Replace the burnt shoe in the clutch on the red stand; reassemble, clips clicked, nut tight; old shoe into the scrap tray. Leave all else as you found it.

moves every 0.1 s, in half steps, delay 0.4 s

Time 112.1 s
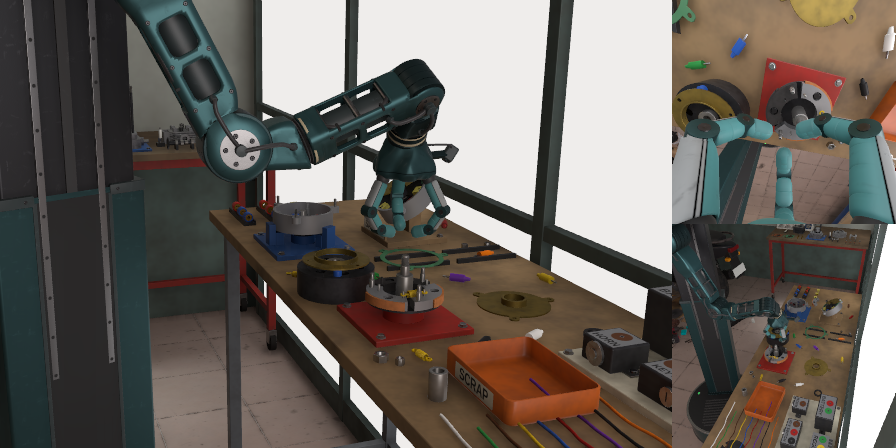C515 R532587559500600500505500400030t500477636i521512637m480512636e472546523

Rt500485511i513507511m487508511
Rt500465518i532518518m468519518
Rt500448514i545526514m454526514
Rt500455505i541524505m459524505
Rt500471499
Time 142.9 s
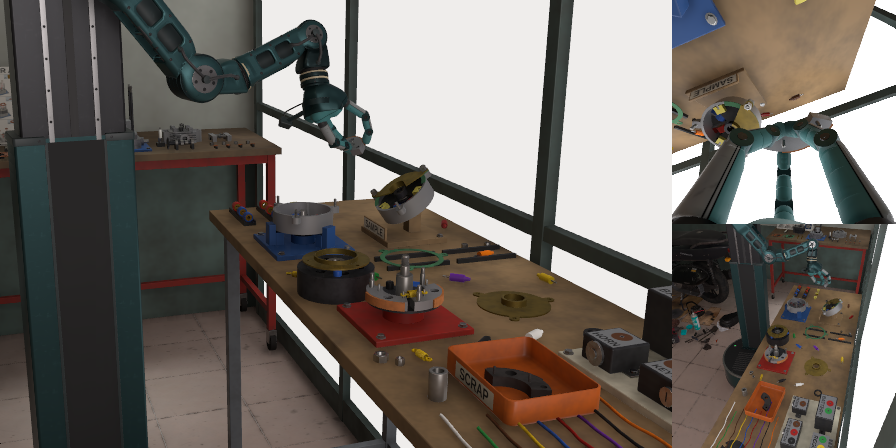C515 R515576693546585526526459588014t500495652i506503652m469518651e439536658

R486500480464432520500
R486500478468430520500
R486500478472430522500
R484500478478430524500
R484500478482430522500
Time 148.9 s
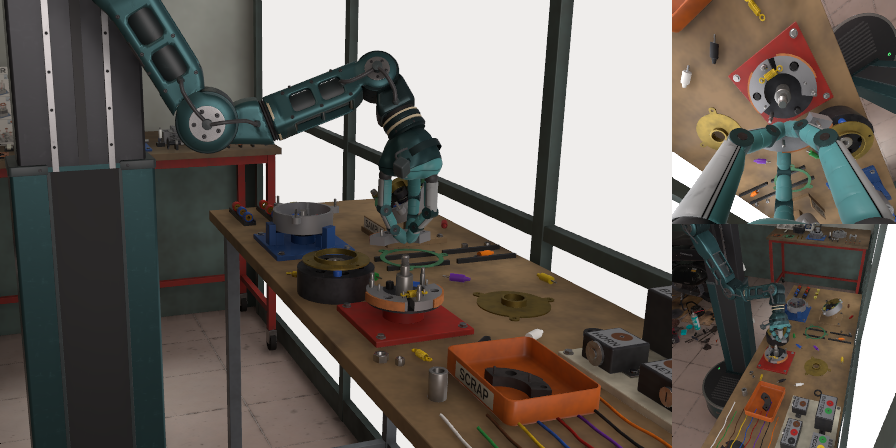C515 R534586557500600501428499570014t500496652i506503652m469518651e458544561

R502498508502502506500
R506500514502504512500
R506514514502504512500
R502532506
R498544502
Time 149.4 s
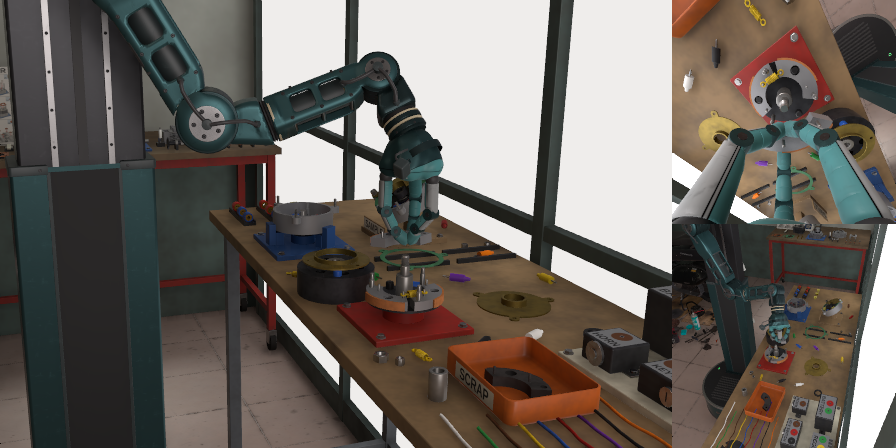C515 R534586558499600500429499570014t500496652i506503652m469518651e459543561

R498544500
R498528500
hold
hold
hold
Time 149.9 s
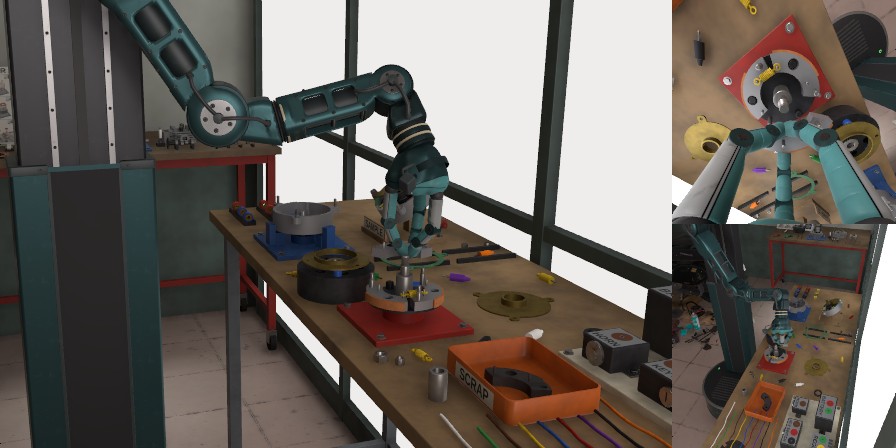C515 R535594560493600501430494571014t500496652i506503652m469518651e461542562

R500502498500498500500
R500506496
R500512496
R500516500
R502512500
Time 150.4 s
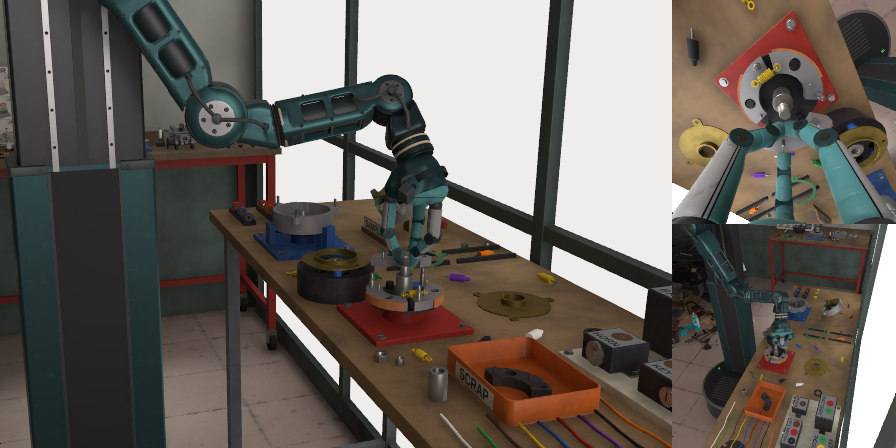C515 R535596559494600501430495571014t500496652i506503652m469518651e461542562

R502506502
R500500500
R496500500
R498500498
R502500498
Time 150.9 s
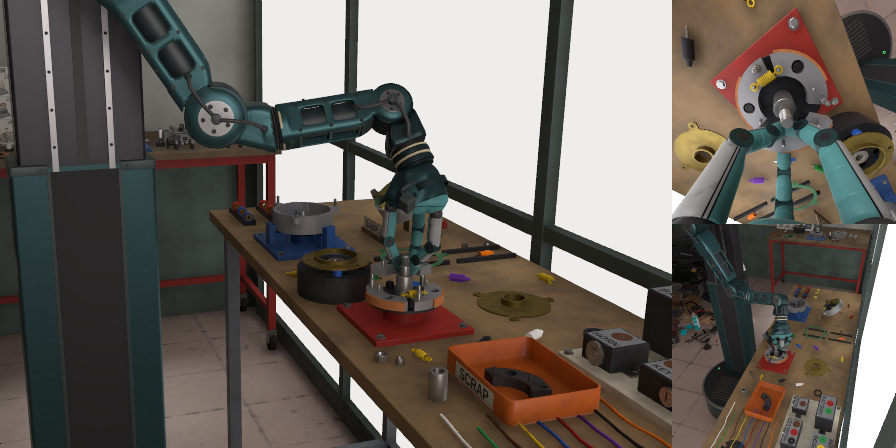C515 R535599559493600501430495571014t500496652i506503652m469518651e461542562

R502498500
R498500502
R498500500
R500500498
hold
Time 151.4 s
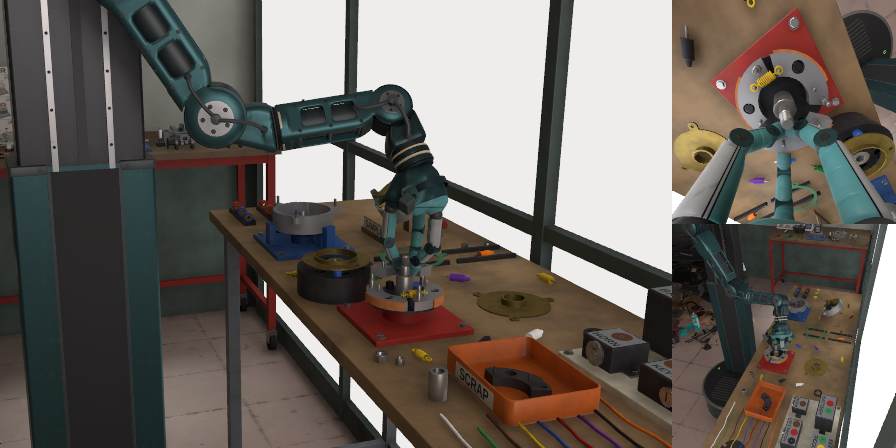C515 R535599559494600501430495571014t500496652i506503652m469518651e461542562

R502498500
R500500500
R498500498
hold
R500500498
R502504500
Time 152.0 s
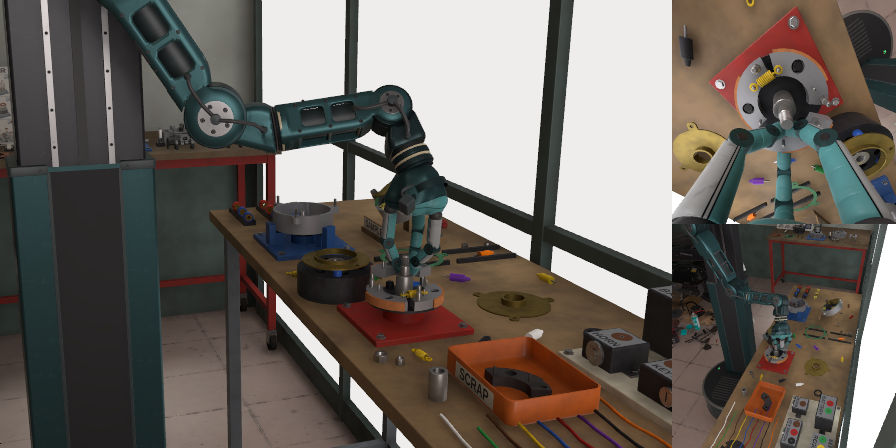C515 R535599559493600501430495571014t500496652i506503652m469518651e461542562

R500506500
R500504498
hold
hold
hold
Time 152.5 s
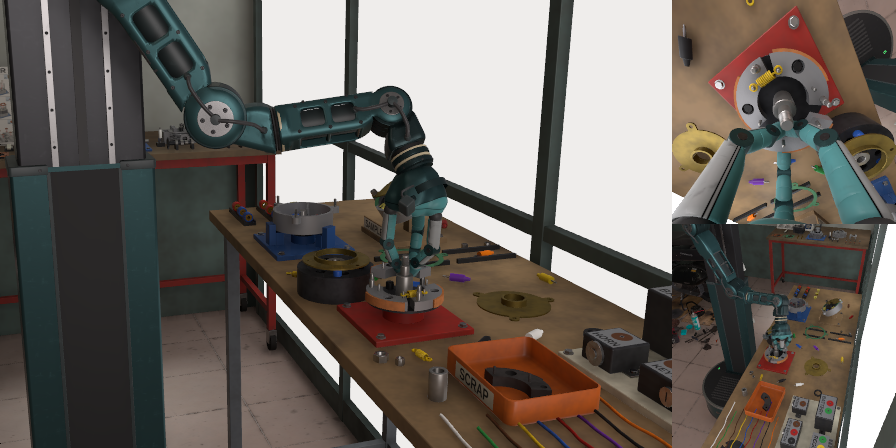C515 R535600559493600501430495571014t500496652i506503652m469518651e461542562

R502502500496500506500
R504504500494500512500
R502504500
R500504500
R500506498
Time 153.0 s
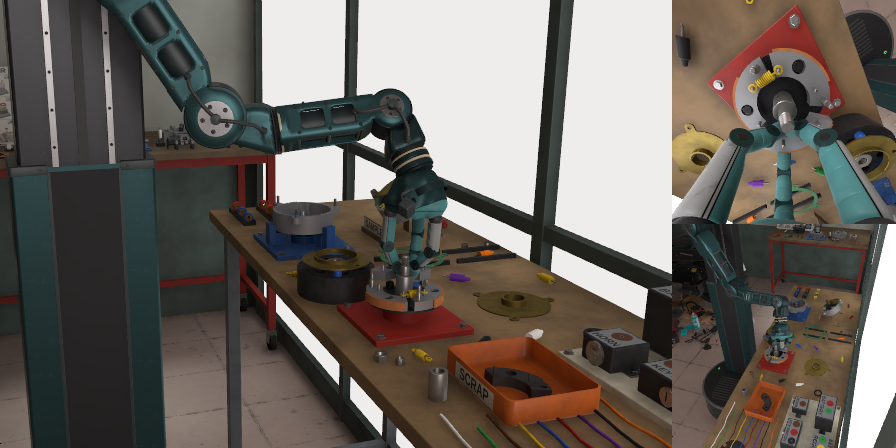C515 R535601559492600500430494571014t500496652i506503652m469518651e461541562

R502506498
R500506498
R500506500
R500508498
R500506498
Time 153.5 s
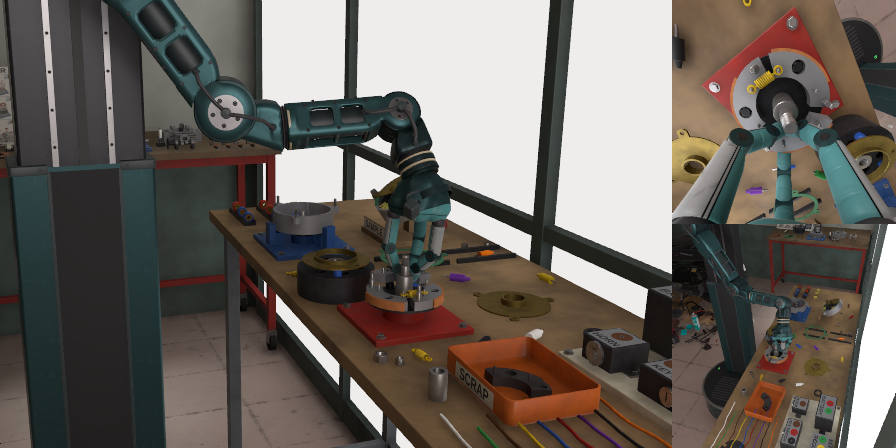C515 R535603559488599498430493571014t500496652i506503652m469518651e464540563

R500506498
R500506498
R500506498502500494500
R498506498504500490500
R498502498504500492500
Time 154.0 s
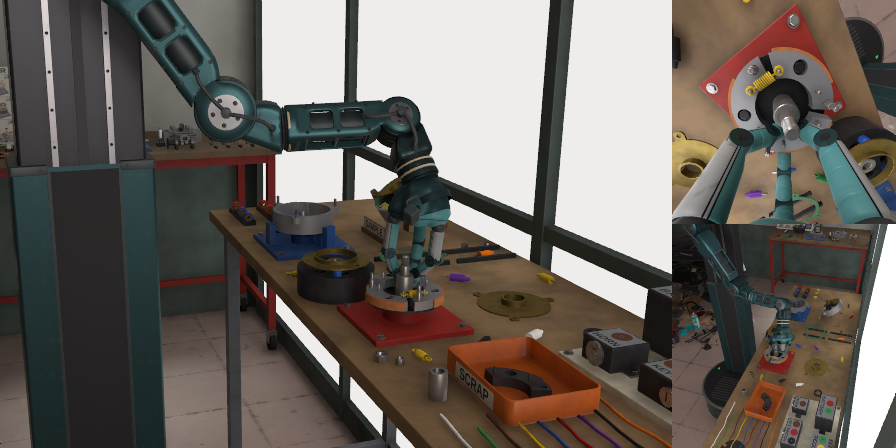C515 R535604559488599499430493571014t500496652i506503652m469518651e464540563

R500500498502502496500
hold
R500500498500500500500
hold
R500498498
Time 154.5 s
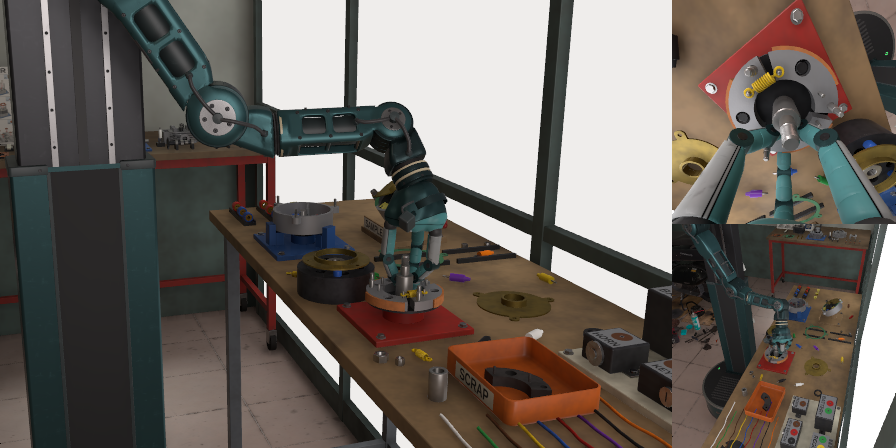C515 R535606559493600501429495571014t500496652i506503652m469518651e461542562

Rm524486490
Rm483510500
Rm482510500
R500500500m481511500
hold
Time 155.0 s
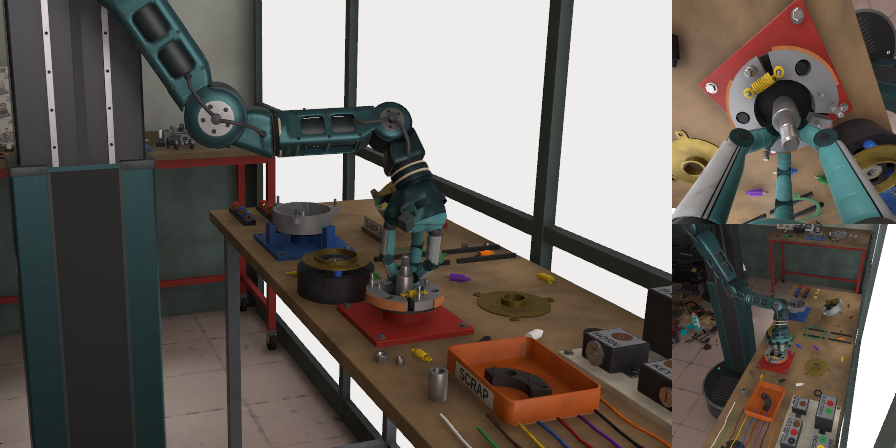C515 R535606559494600501429495571015t500496652i506503652m469518651e461542562

Rm500500501
Rm505497501
Rm507496501
hold
hold
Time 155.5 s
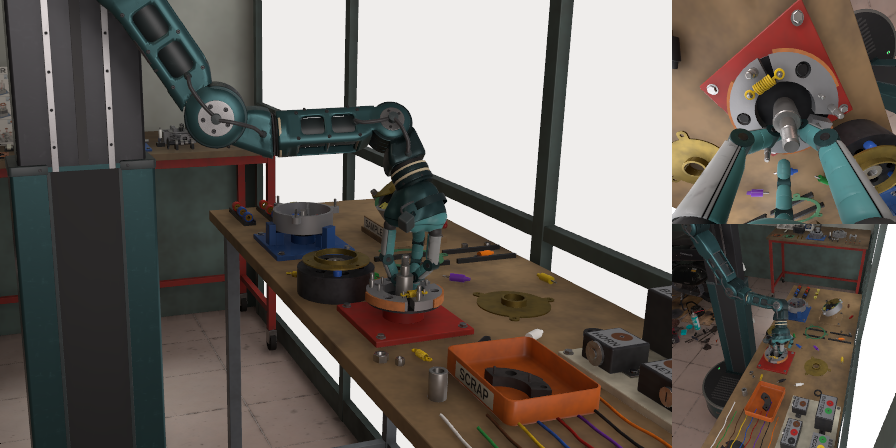C515 R535606559494600501430495571029t500497651i506503652m450529652e461542562

hold
R500500500
R500496498
R500478498
R500458500
R500442500500500496500
R498434500498500492500
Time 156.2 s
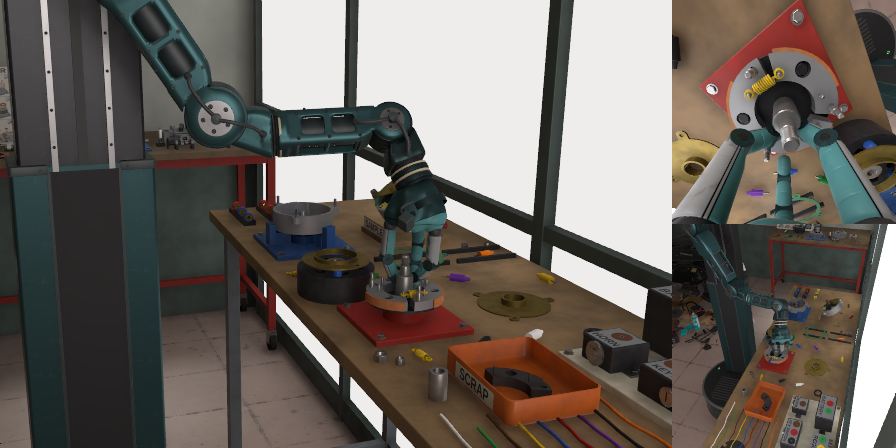C515 R535606559493600501430495571024t500497651i506503652m456525653e461542562

R498432500498500490500
R498436500498500492500
R498460500
R500484500500500498500
hold
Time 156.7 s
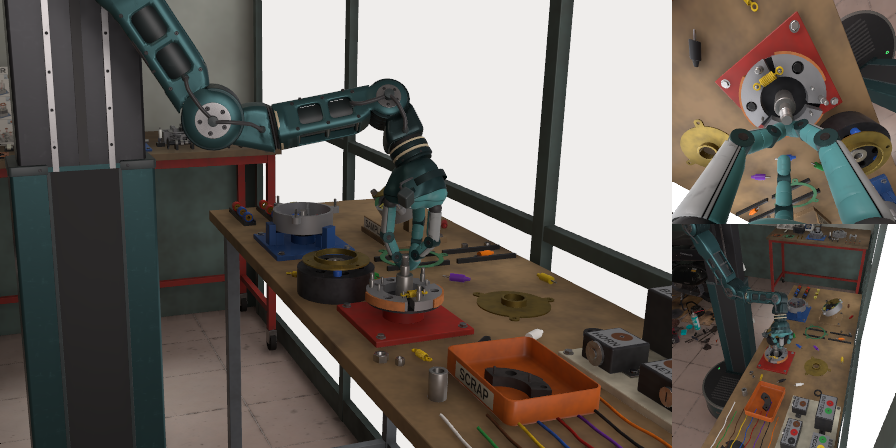C515 R535593559498600500429498571024t500497651i506503652m456525653e459543562

hold
hold
hold
Rt500522484i464479463m499501500
Rt500505496i484491489m492505502
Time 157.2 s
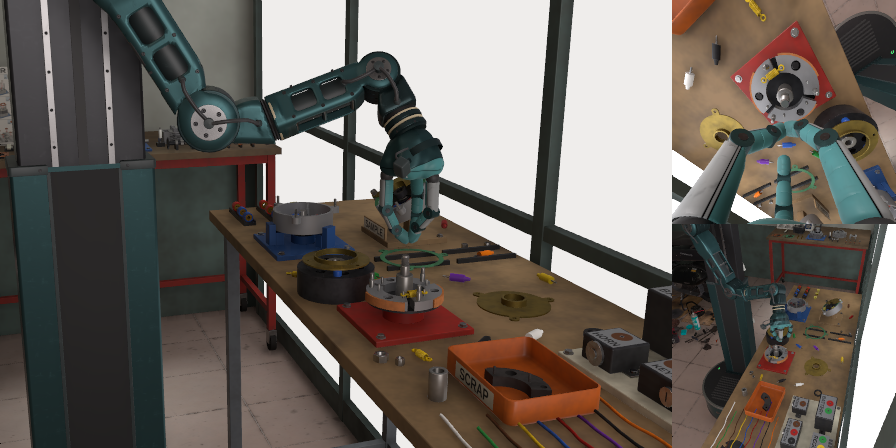C515 R535586559501600500429501571024t500497651i506503652m456525653e458543562

Rt500466508i525515507m485508501
Rt500431505i558534505m475514500
Rt500425501i561535503m481511499
Rt500449494i546526497m486508498
Ri524514493m493504498
Rt500492497i513507495
hold
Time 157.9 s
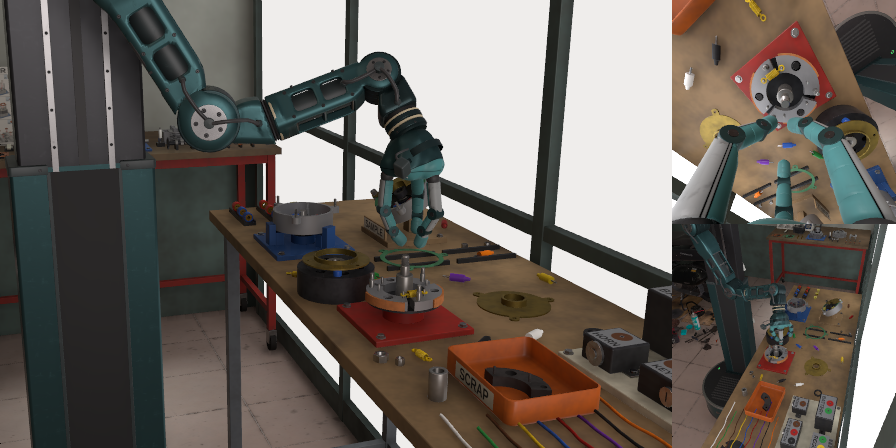C515 R535586559501600500429501571113t500437659i549528661m434538654e458543562

Ri503502498
R494500504500498500500t500509500i498499499m503498500
R480500518500490500500t500514500i491495499m508495500
R466502534500482502500i490494499m510494500
R458502544500476502500t500508499i491495499m510494500
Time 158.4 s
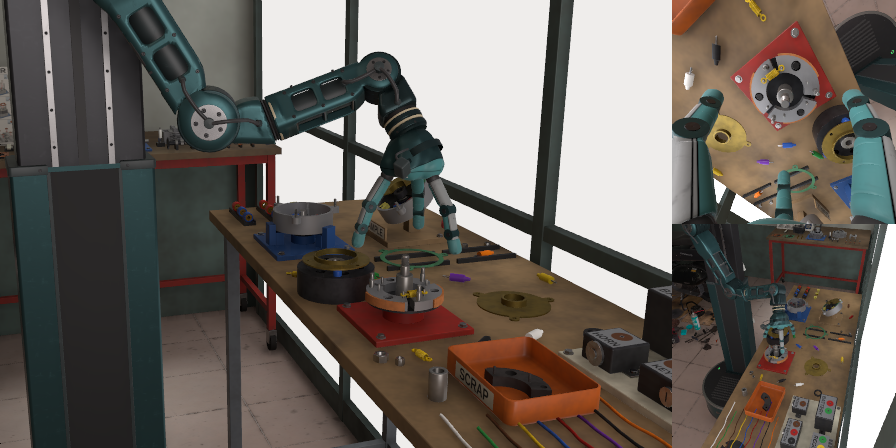C515 R535586559501600500429501571148t500414653i573542653m428542652e458543562

R454502548500474500500t500505500i491495500m510494500
R454502548500474500500t500505500i490494500m510494500
R456502546500474500500t500505500i490494500m510494500
R456502546500474500500t500506500i490494500m510494500
R454502546500474500500t500507500i490494500m510494500
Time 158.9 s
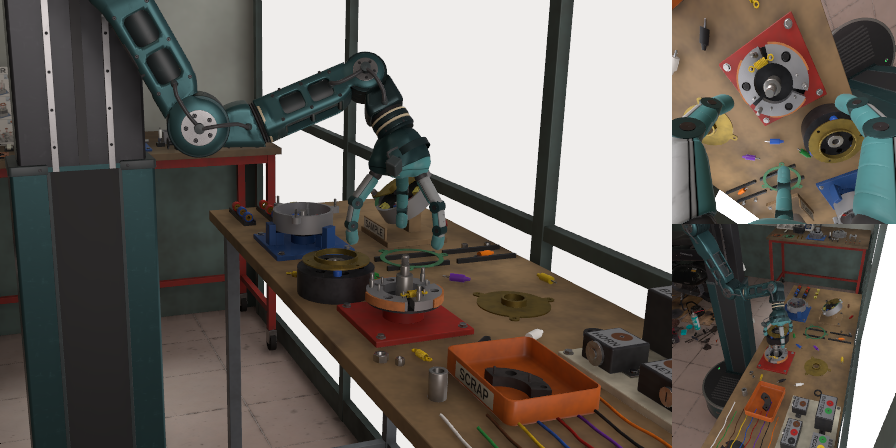C515 R528587566500600499421500561125t500429653i562536653m439535653e450547563

R454504546502476502500t500508500i490494500m510494500
R454504546502476502500t500508500i490494500m510494498
R456502546500474500500t500509500i490494496m510494494
R456502546500474500500t500509500i490494491m510494489
R454502546500474500500t500508500i490494487m511494486
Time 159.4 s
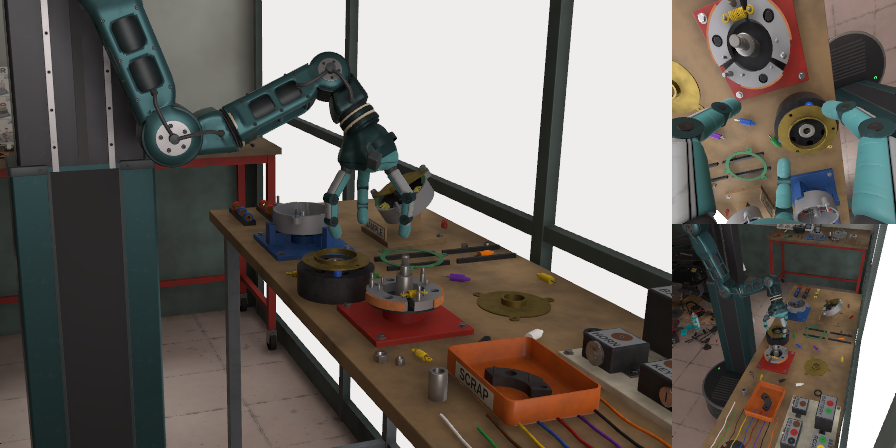C515 R517587578501600499409501541096t500438653i547527653m454527653e440551564

R456502546502476502500t500511495i491495487m504498493
R456502546502474502500t500512491i496498493m503498494
R456504546500474500500t500512488i497498496m502499497
R454504546500474500500t500511489i500500499m500500499
R454506546500476500500t500513495i490494494m509495495
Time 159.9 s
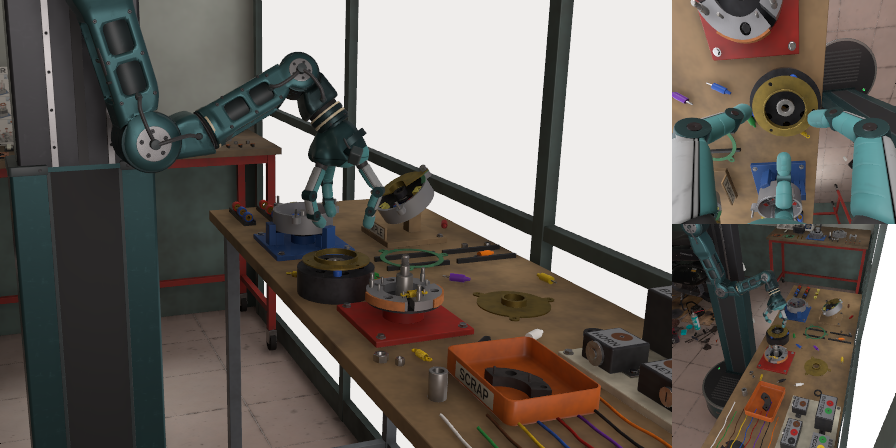C515 R505588590501600499402501520062t500451653i531518642m471517640e432552564

R456514544502476502500t500499501i499500500m501500500
R462526538502478502500t500499498
R472542528500484500500t500496499i505503502
R482554518500490500500t500501496
R492562510i501501500
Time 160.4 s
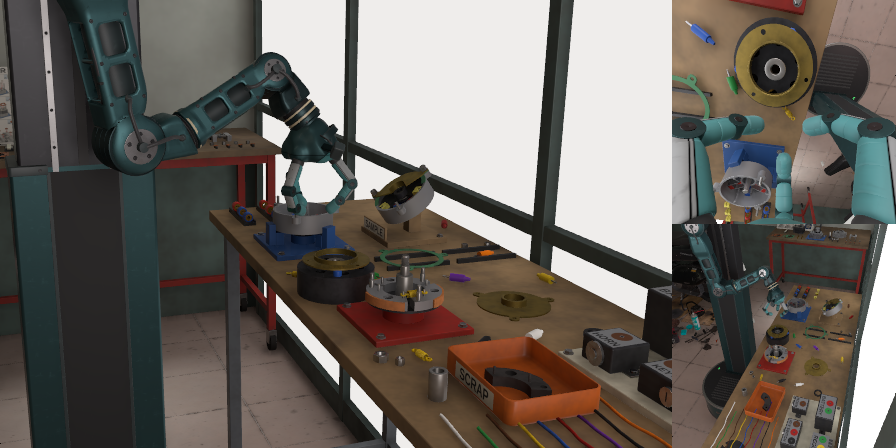C515 R494589602501600499400501497040t500471639i524514635m475514636e426553563

R498564504
R500566500
R500562498
R500558498
R500548500
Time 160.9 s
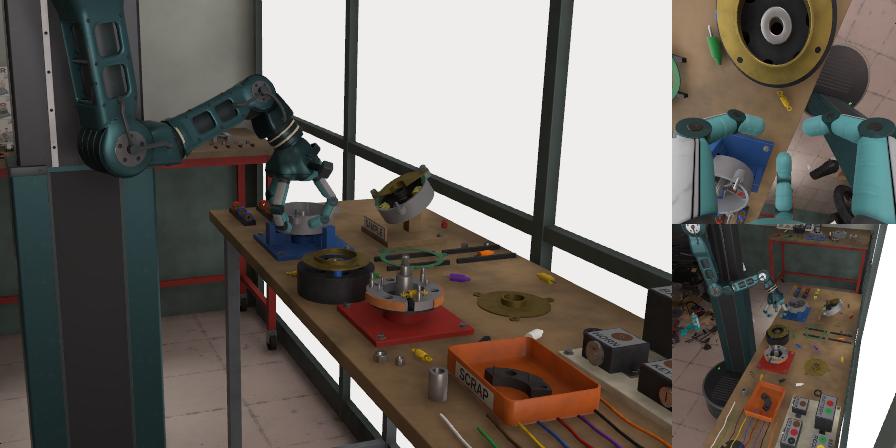C515 R488601608500600499401500487046t500468637i527516636m473515637e423554561

R500528500
hold
hold
hold
R500508500500512500500
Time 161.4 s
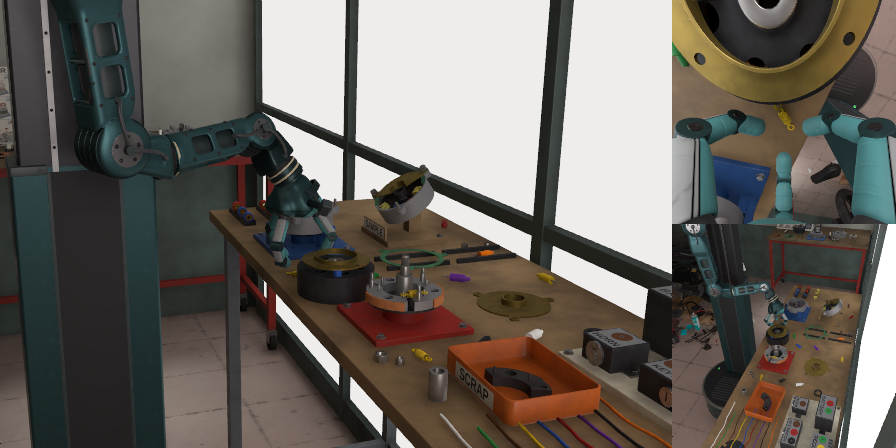C515 R488616608500600500401500487046t500468637i527516636m473515637e422554561

R500516502500524500500
R502518502500520500500
R500514500
hold
hold
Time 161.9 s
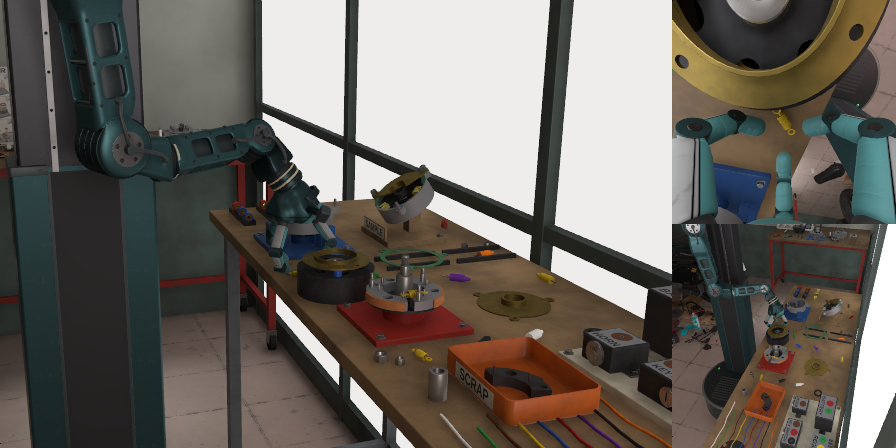C515 R488618608500600500400500495046t500468637i527516636m473515637e423554561

R500500500
hold
Rm503498501
hold
hold
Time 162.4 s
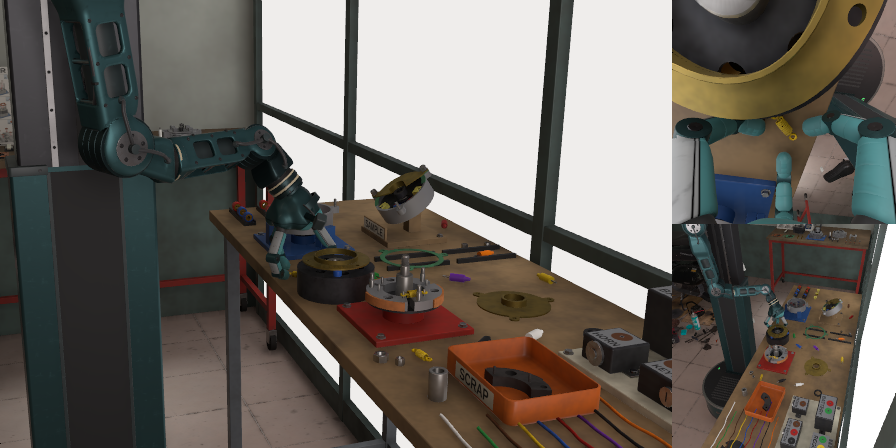C515 R488620608500600500400500498046t500468637i527516636m473515637e423554562

Rm505497499
Rm505497498
Rm505497498
Rm505497498
Rm504498499
Rm504498499
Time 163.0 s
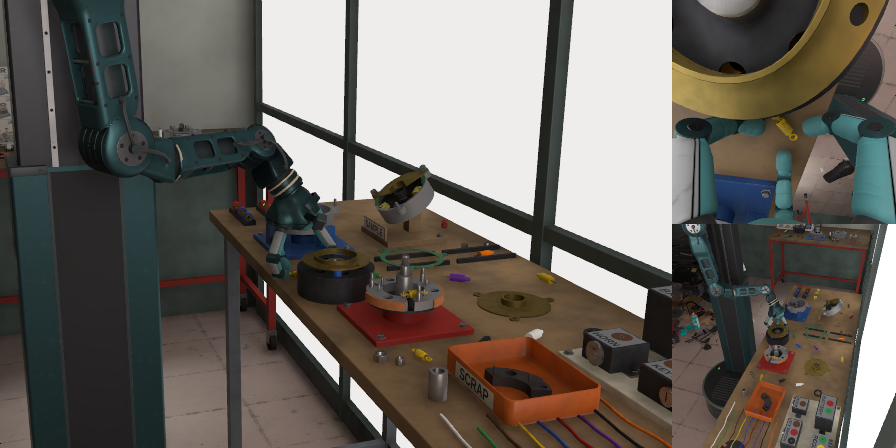C515 R489620608500600500400500498043t500468637i527516636m478513637e424554562

Rm504498499
Rm504498499
Rm504498499
Rm504498498
Rt500501500i498499500m500500502
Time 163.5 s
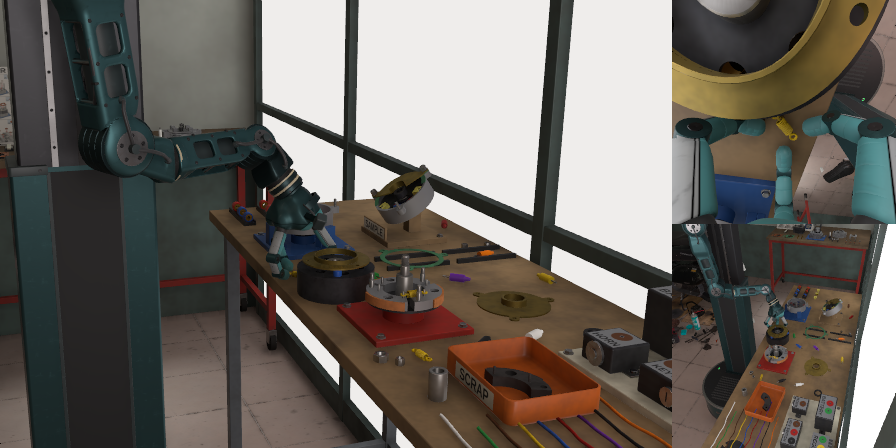C515 R489620608500600500400500498038t500469637i527516636m484509635e424554562

Rt500503500i496498500m502499503
hold
Ri496498500m503498501
Rt500504500i496498500m505497500
Rt500507500i496498500
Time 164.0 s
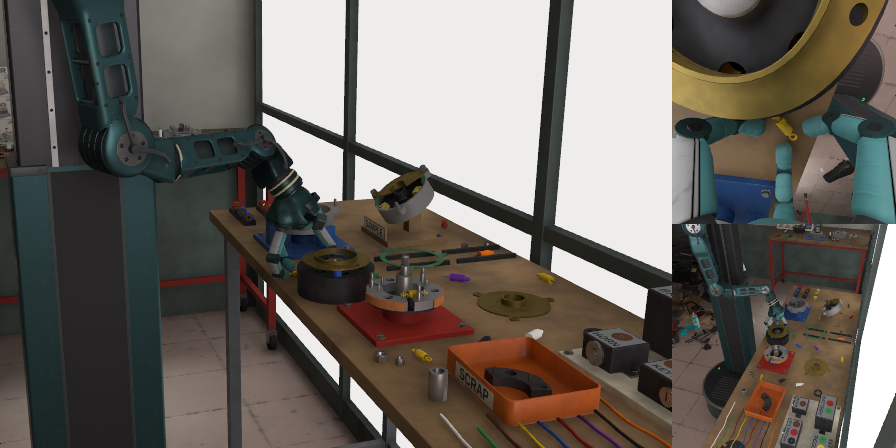C515 R489620608500600500400500498034t500469637i527515636m488507635e424554562

Ri496498500m505497500
Rt500506500i496498500m504498500
Rt500505500i496498500
Rt500505500i496498500
Rt500505500i496498500
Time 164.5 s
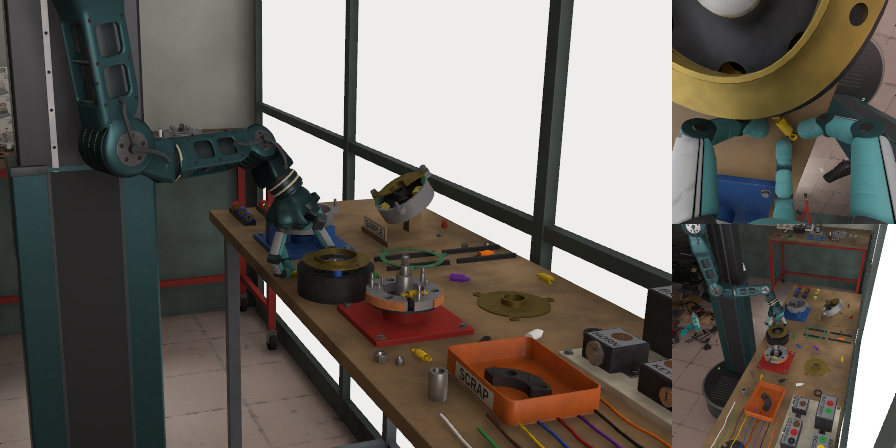C515 R489620608500600500400500498021t500476637i521512636m493504637e424554562

Rt500505500i496498500
Rt500505500i501500500
Rt500505500
Rt500505500
Rt500505500
